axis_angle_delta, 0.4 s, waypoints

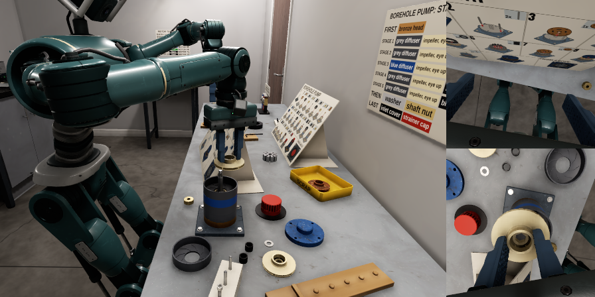R 451 -264 207, 0 0 -100, -92 -39 0, 31. L 404 101 280, 0 0 -100, 0 -100 0, 110. Base. Camera 425 -850 457, 2 93 -37, 100 -1 1

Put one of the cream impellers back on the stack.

right position: -1.9 2.3 -1.6; rotation: 0.50 0.86 0.04 0.4; gripper: 2.6
left position: 0.0 0.0 0.0
base: 0.0 0.0 0.0
